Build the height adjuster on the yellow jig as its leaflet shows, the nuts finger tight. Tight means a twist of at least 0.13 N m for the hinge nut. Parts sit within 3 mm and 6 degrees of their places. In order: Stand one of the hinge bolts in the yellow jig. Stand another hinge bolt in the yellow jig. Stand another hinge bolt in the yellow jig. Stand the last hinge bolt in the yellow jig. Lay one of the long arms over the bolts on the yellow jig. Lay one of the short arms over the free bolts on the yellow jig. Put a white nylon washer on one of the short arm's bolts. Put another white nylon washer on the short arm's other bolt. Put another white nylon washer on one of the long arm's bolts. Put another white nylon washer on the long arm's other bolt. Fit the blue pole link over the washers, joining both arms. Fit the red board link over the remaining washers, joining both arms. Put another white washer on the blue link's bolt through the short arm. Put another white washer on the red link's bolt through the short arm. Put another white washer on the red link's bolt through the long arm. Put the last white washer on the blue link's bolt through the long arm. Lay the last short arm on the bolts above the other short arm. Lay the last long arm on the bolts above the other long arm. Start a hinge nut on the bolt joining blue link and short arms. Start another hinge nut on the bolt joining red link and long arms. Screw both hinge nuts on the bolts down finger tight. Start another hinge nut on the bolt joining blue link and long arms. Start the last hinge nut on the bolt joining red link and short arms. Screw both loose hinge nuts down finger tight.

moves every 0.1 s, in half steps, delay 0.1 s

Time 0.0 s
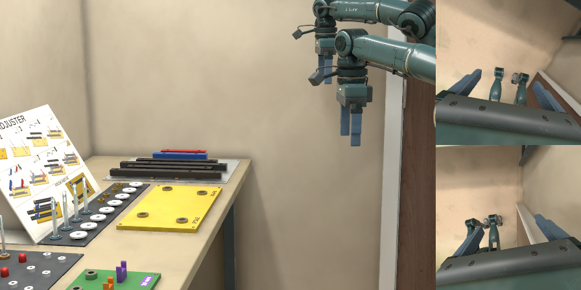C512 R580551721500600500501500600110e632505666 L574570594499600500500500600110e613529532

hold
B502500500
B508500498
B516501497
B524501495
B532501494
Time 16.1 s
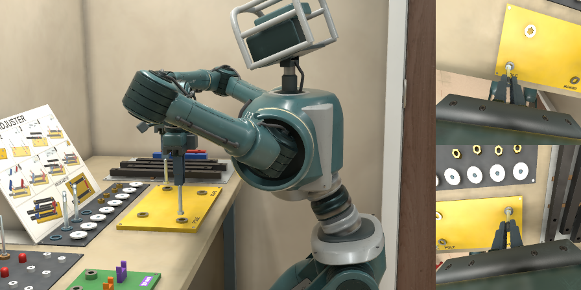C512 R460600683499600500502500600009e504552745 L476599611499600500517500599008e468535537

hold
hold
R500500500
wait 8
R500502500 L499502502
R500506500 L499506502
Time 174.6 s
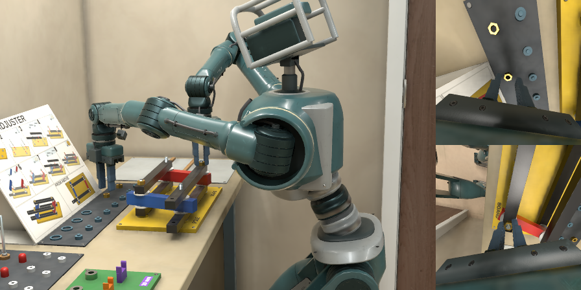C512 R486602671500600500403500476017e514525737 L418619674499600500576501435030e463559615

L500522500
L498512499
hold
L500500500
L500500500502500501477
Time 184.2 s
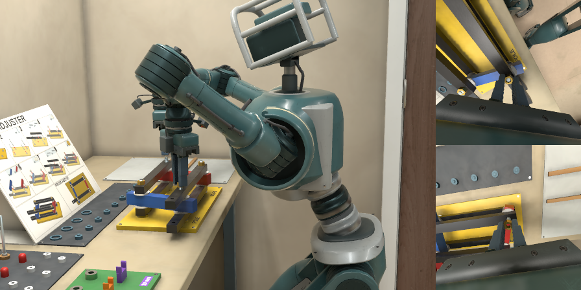C512 R461597683500600499510501599016e503552745 L475599612498600500555501417016e475524540

R500508500
R500512500
R499514502e502500501
R499514502e502500501
R498510499e502498501
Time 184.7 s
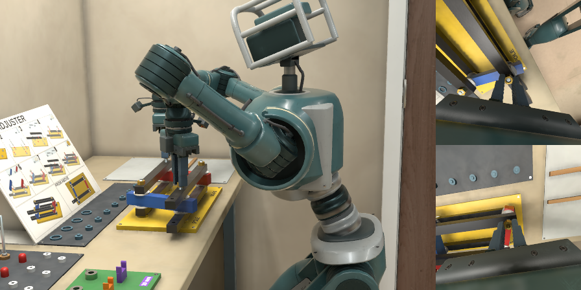C512 R460599684500600499510501599016e503553745 L475599612498600500555501417016e475524540

R498510499e500500500
Re499506502
hold
hold
R500506500502546501500 L500506500499544497500
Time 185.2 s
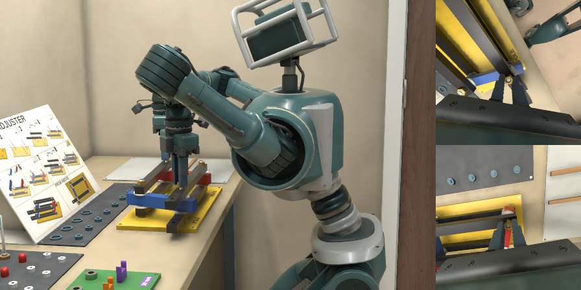C512 R460600684500600499510501599016e503553745 L475599612498600501555501417016e475524540

R500506500502592501500 L500506500499590497500
R498506499500606500500e504486500 L500506500500606500500e481530493
R499506502500606500500 L501506498500608500500
R499506502500608500500 L501506498500608500500
R500506500500610500500 L500506500498610499500e480528499
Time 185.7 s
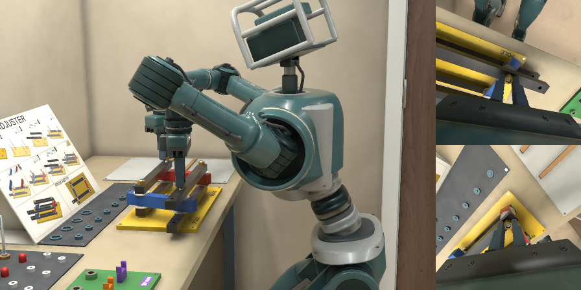C512 R460600684500600500574500567016e504550744 L475599612499600501486500401016e471530539

R500506500500610500500 L500506500498608499500
R500506500500608500500e505484498 L501506498500608500500e486526497
R500506500500606500500 L501506498500608500500
R500506500500606500500 L501506498498608499500
R500506500500608500500e504486496 L498506499498608499500e488524501
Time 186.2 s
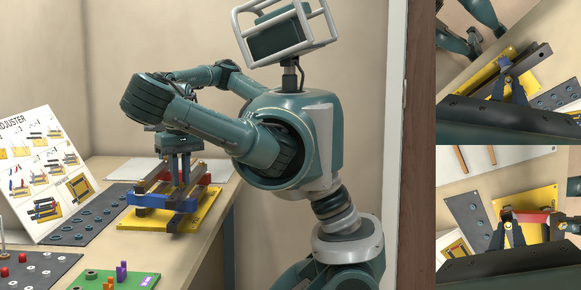C512 R460601684500600500596500471016e505547744 L475599612498600501408499461016e466538538

R498506499500608500500 L498506499500606500500
R498506499500606500500 L499506497500606500500
R500506500500606500500e504484496 L498506499500608500500e488522501
R500506500500606500500 L498506499498608499500
R500506500500606500500 L500506500500606500500
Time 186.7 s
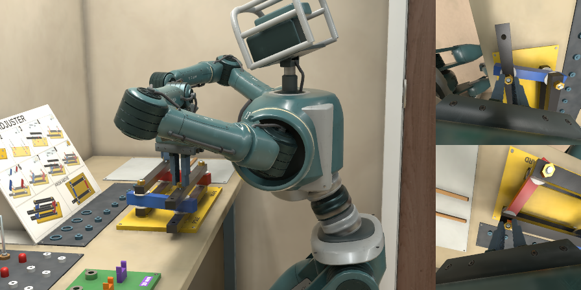C512 R460601684500600500525500403016e506542743 L475599612499600501419499558016e463544538

R500504500500608500500e505482494 L498504499500608500500
R500504500500610500500 L498504499500610500500e492520503
R500504500500610500500 L498504499500610500500
R498504499500606500500 L500504500500606500500
R498504499500608500500 L500504500500608500500e493520505
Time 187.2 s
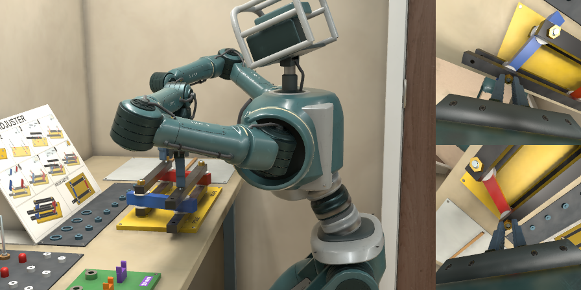C512 R460601684500600499431499428016e508538742 L475600612499600501506500600016e461550538

R500504500500606500500e507478490 L499504502500608500500
R500504500500606500500 L499504502500608500500
R500504500500600500500 L500504500500602500500
R500504500500564500500 L500504500502564501500
hold
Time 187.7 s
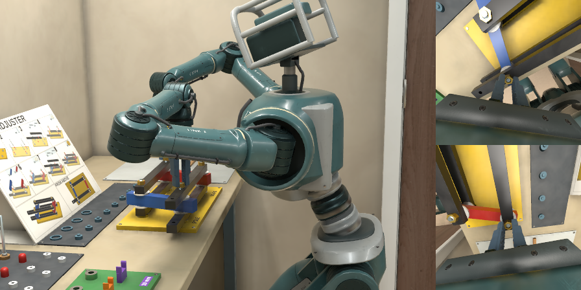C512 R460601684500600499402500519016e509532739 L475600612499600500587501549016e459556540

hold
hold
R498504499500500500510 L499504502501500498510
R498504499500500500509 L499504502501500498509
hold
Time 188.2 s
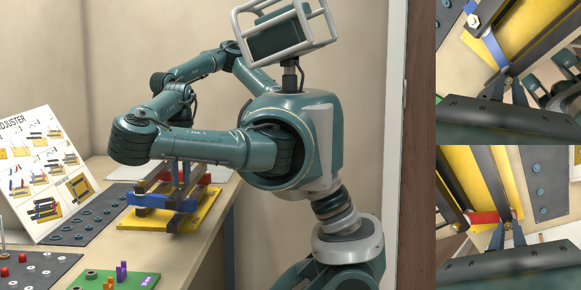C512 R460601684499600499404500529022e509532739 L475600612499600501592501540018e458557540

hold
R500500500500476500500 L500500500500476500500
R500500500500432500500 L500500500500434500500e506480496
R500500500500404500500 L500500500500406500500
R500500500500396500500e495516506 L500500500500396500500
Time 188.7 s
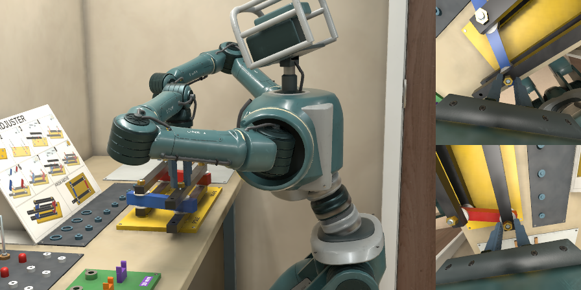C512 R460601684500600499400500505025e509534740 L475600612499600501580500560025e459555539

R500502500500396500500 L500500500500394500500
R500500500500394500500 L498500499500394500500e510474498
R502500501500394500500 L500500500500396500500
R500500500500394500500 L500500500500394500500
R500500500500394500500e496514504 L500500500501394498500
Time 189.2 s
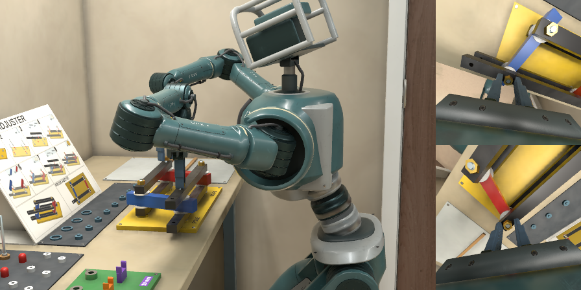C512 R460601684500600499442499419025e507539742 L475600612498600500492499600025e461549538

R500500500500394500500 L500500500501394498500
R500500500500396500500 L501500498500394500500e512476499
R500502500500394500500 L500500500500394500500
R500500500500394500500 L500500500500396500500
R500500500500394500500e496512503 L500500500500394500500e511474501
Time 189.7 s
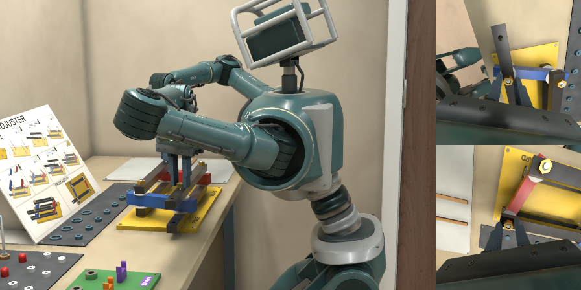C512 R460601684500600500538500407025e506544743 L475600612499600500412499547025e464543538

R500502500500396500500 L500500500500394500500
R500500500500396500500 L500500500500396500500
R500500500500396500500e496512503 L500500500500396500500e513476502
R500500500500394500500 L500500500500394500500
R500500500500394500500 L500500500500394500500
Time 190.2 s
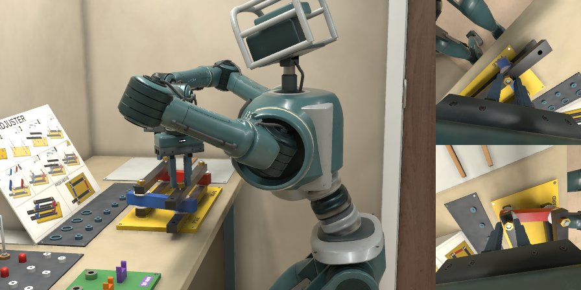C512 R460601684499600500598501482025e505547744 L475600612499600500413499450025e467537538

R500500500500396500500e497510501 L500500500500396500500e517472502
R500502500500396500500 L500500500500396500500
R500500500500394500500 L500500500500396500500
R500500500500394500500 L498500499500394500500e518470504
R500500500500396500500 L498500499500396500500
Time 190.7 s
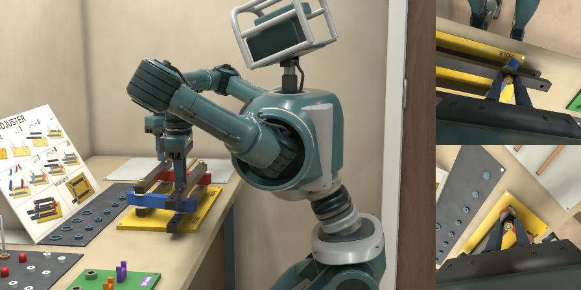C512 R460601684499600500567501574025e504552745 L475600612499600500496500400025e471530539

R500500500500394500500e496508498 L500500500500394500500
R500502500501396498500 L500500500500394500500
R500500500500418500500 L500498500500418500500
R500500500500462500500 L500498500500462500500
R500500500 L500500500
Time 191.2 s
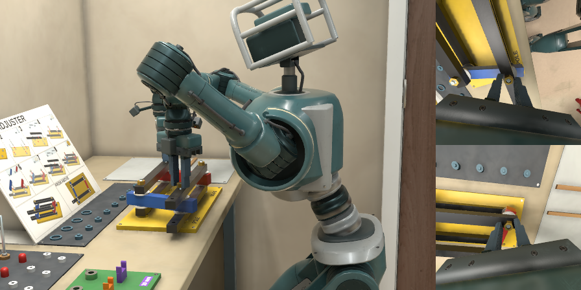C512 R460601684500600499480501598025e503555745 L475600612499600501578501438025e476523540

hold
R500500500500500500482 L500500500500500500482
Le502494501
hold
hold
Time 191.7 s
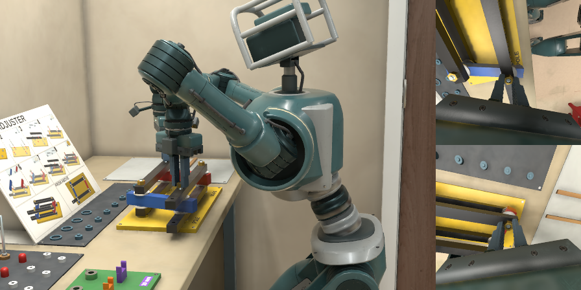C512 R460601684500600499476501597017e503555745 L475600612499600500581501441017e476522541

hold
hold
R500500500500524500500 L500500500500524500500
R500500500500566500500 L500500500500568500500
R500500500500596500500e504488500 L500500500500596500500
R500500500500606500500 L500500500500606500500
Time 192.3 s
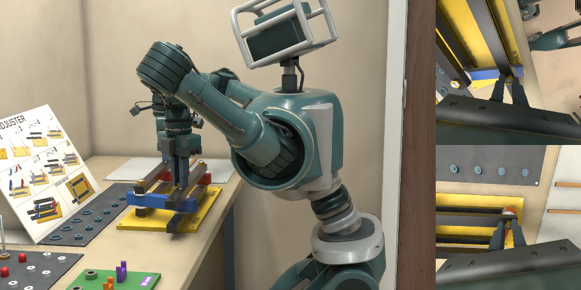C512 R460601684500600499500501600016e503554745 L475600612499600500565501424016e475524540

R500500500500604500500 L500500500500604500500e484526496
R500500500500604500500e504484497 L500500500498604499500
R500500500500604500500 L500500500500604500500
R500500500500606500500 L501500498500606500500
R500500500500606500500e504484497 L501500498500606500500e487526500
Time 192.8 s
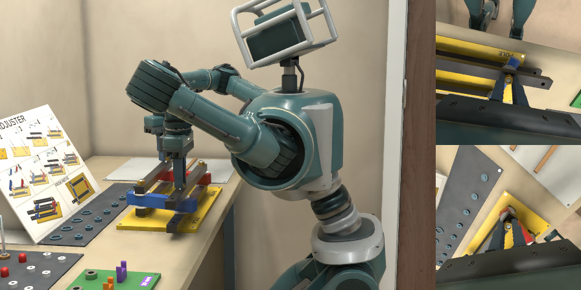C512 R460601684500600499584500554016e504550745 L475600612499600501471500404016e470532538

R500500500500604500500 L501500498498606499500
R500500500500606500500 L501500498498606499500
R498500499500606500500 L500500500500604500500e488522501
R498500499502604501500 L500502500500604500500
R500500500502606501500e504480496 L500502500500606500500
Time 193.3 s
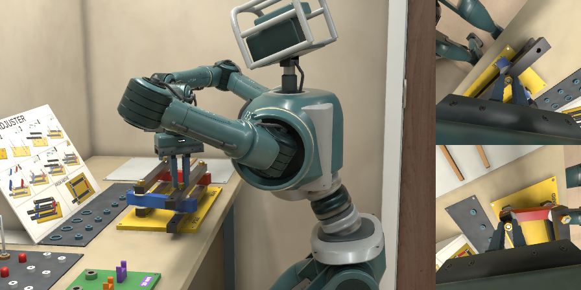C512 R460601684500600499591500458016e505547744 L475600612499600501403499474016e466539538

R500500500499606502500 L500500500500606500500
R498500499499606502500 L500500500500606500500e491520500
R498500499500606500500 L500500500500606500500
R498500499500604500500e505480494 L500500500500604500500
R498500499500604500500 L500500500500606500500
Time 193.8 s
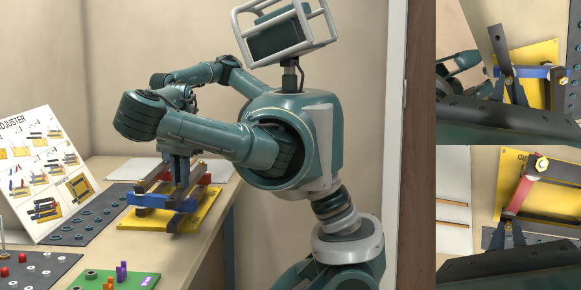C512 R460601684500600499512499401016e506543743 L475600612499600500427499568016e463545538

R500500500500606500500 L500500500500606500500e493518501
R500500500500606500500 L498500499500606500500
R500500500502606501500 L500500500500606500500
R498500499502606501500e506478492 L500500500500604500500e494518504
R500502500500604500500 L500500500500604500500
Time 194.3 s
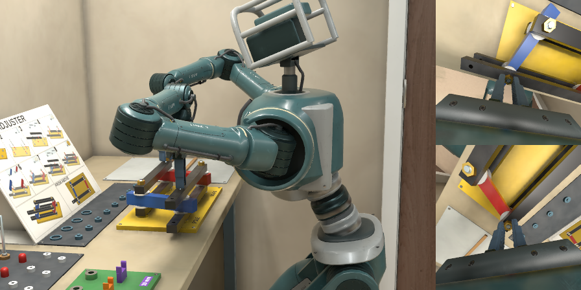C512 R460601684500600500423500437016e508538741 L475600612499600500519500598016e460552539

R499502502500606500500 L499500502500606500500
R499502502500606500500e507476490 L499500502500606500500e494518504
R500500500500582500500 L500500500500582500500
R500500500500538500500 L500500500500540500500
hold
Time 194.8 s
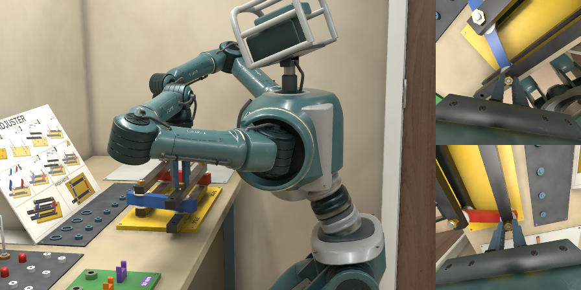C512 R460601683500600499403500525016e509532739 L475600612499600500590501544016e459556540

hold
R500500500500500500510 L499500502500500500510
R500500500500500500509 L499500502500500500509
hold
hold
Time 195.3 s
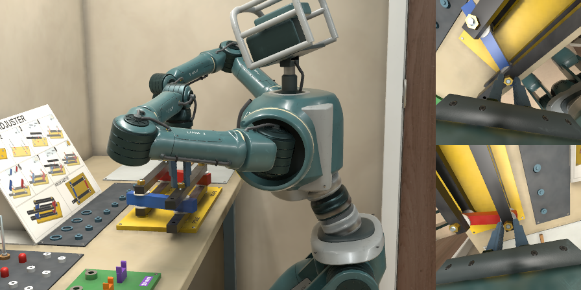C512 R460601684500600499404500528026e509532739 L475600612499600500592501539026e458557540

R500500500500494500500 L501500498500492500500
R500500500500456500500 L501500498500454500500
R500500500500416500500 L500500500500416500500e506480496
R500502500500398500500 L500500500500398500500
R500500500500394500500 L500500500500394500500
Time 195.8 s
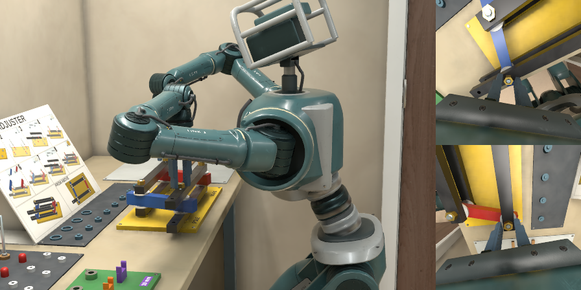C512 R460601683500600499400500495025e509534740 L475600612499600500574501568025e459555539

R500500500500394500500e496518507 L500500500500394500500e506480496
R499500502500396500500 L500500500500396500500
R500500500499396502500 L500500500500396500500
R500500500500394500500 L500500500500394500500e509476496
R500500500500396500500 L500500500500396500500
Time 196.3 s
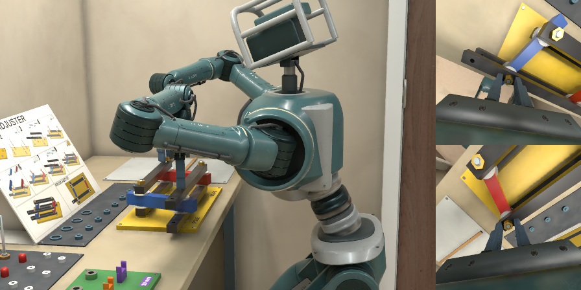C512 R460601684500600499451499413025e507540742 L475600612499600500482500598025e461550539

R500500500500396500500e496512503 L500500500500396500500
R500502500500394500500 L500500500500394500500
R500500500500394500500 L500500500500394500500e513472497
R500500500500396500500 L500500500500396500500
R500500500500394500500 L500500500500394500500
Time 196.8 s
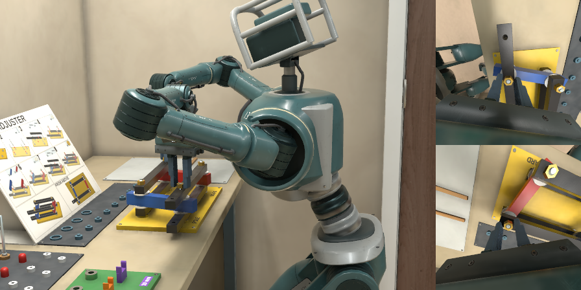C512 R460602684500600500547500412025e506544743 L475601612499600500407499537025e464543538

R500500500500394500500e496512503 L500500500500394500500
R500500500500394500500 L500500500500394500500
R500500500500394500500 L500500500500396500500e513474500
R500500500500394500500 L500500500500394500500
R500500500500396500500e497510501 L500498500499394502500
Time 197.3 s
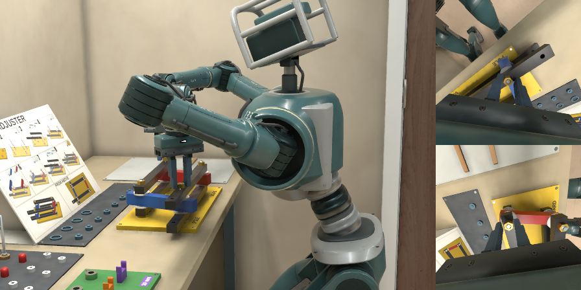C512 R460602684500600500600500493025e505548744 L475601612500600500419500442025e467537538

R500502500500394500500 L500500500500394500500
R500500500500394500500 L500500500500394500500e516472504
R500500500500394500500 L498500499500394500500
R500500500500396500500 L500500500500396500500
R500500500501396498500e498506499 L500500500500396500500e521470508
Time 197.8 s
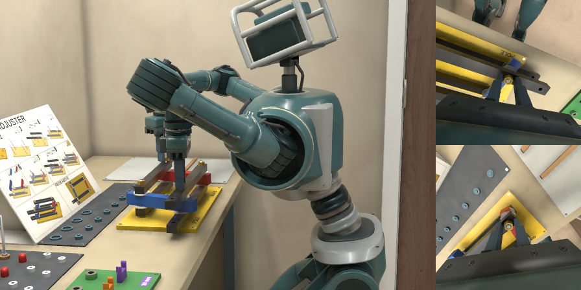C512 R460601684499600499559501580025e504552745 L475600612499600501506501400025e471530539

R500500500500396500500 L500500500500396500500
R500500500500402500500 L500498500500402500500
R500500500500438500500 L500500500500440500500
L500500500500478500500
R500500500
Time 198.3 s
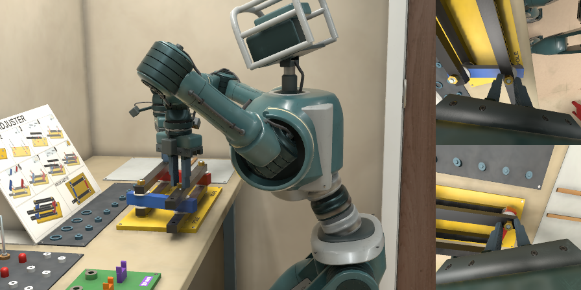C512 R460602684500600499478501597025e503555745 L475600612499600501580501439025e476523540

R500500500502500501482 L500500500500500500482
hold
R500500500
hold
R500500500498508499500 L500500500500508500500
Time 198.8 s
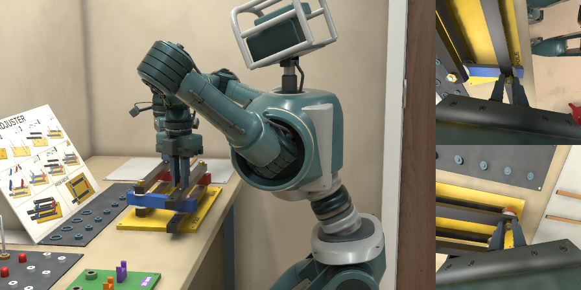C512 R460601684499600500476500597017e503555745 L475600612499600501581501441016e476523540

R500500500498546499500 L500500500500546500500
R500500500500584500500e504486500 L500500500500586500500
R500500500500600500500 L500500500500600500500
R500500500500606500500 L500500500500604500500e482524496
R500500500500606500500 L500500500500604500500
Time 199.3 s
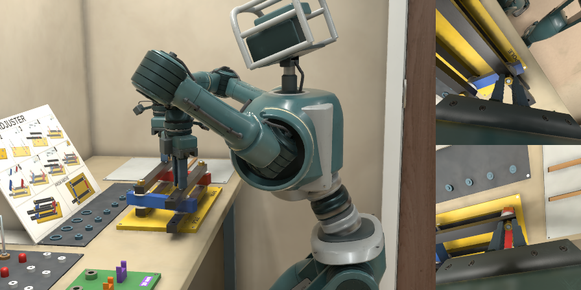C512 R460602684499600500529500596016e503553745 L475600612499600501539501408016e472528539

R500500500500604500500 L500500500500604500500
R500500500500604500500e505486498 L500500500500606500500
R500500500499604502500 L500500500500606500500e487522498
R501500498499606502500 L501500498500606500500
R498500499500606500500 L501500498500604500500
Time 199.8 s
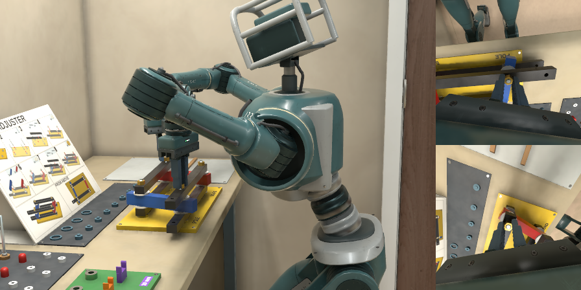C512 R460602684500600500596500526016e504549744 L475601612499600501443500418016e468535538

R498500499500606500500 L500500500500604500500e488522501
R500500500499604502500 L500500500499606502500
R500500500499604502500e506484496 L500500500499606502500
R498500499500606500500 L500500500500604500500
R498500499502604501500 L500500500500604500500e491520500
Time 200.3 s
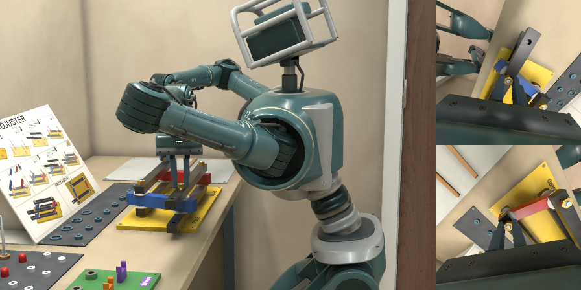C512 R461602684500600499574499432016e505546744 L475601612499600500400499505016e464541538

R498500499501606503500 L500500500500606500500
R498500499499604502500e506482496 L500500500500604500500
R498500499500604500500 L498500499500604500500
R500500500502606501500 L498500499500606500500e493518501
R500500500502606501500 L500500500500606500500
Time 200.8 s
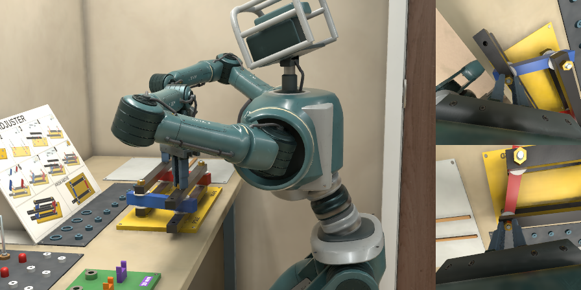C512 R460602684500600499482499402016e506541743 L475601612499600500450499587016e462548538

R499500502500604500500 L500500500500604500500
R499500502500604500500e506480492 L500500500500604500500e495518502
R500500500502606501500 L500500500500606500500
R500500500502604501500 L500500500500606500500
R499500502500604500500 L499500502500604500500e492520503
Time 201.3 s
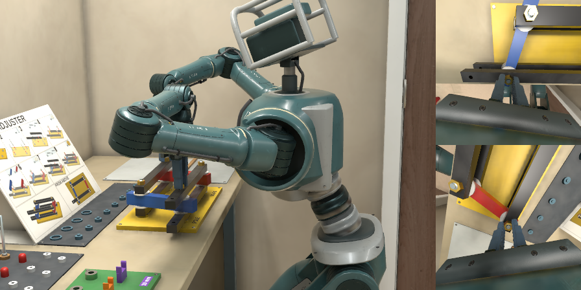C512 R460602683500600499407499463016e508536741 L475601612499600500547500588016e460553539

R499500502500598500500 L499500502500598500500
R500500500500562500500 L500500500500562500500
hold
hold
R500500500500500500500
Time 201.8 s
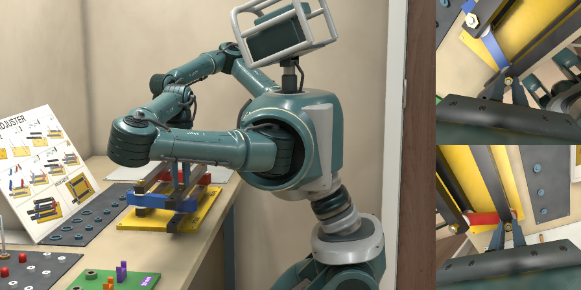C512 R460602683499600499404500528016e509533740 L475601612499600500592501540016e458557540

hold
R500500500500500500510 L499500502500500500510
R500500500500500500509 L499500502500500500509
L500500500
hold
R500500500500492500500 L500500500500492500500
